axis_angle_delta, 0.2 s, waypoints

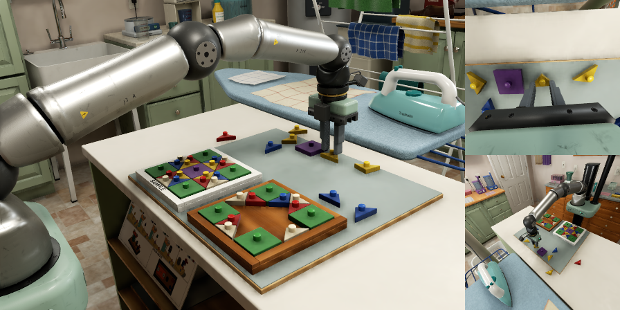R 764 33 45, 0 0 -100, 5 -100 0, 28. Base. Camera 35 -686 473, 49 78 -40, 83 -56 -7

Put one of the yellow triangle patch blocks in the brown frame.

position: 0.1 0.0 -0.7; rotation: 0.16 -0.96 0.24 0.1
base: 0.0 0.0 0.0
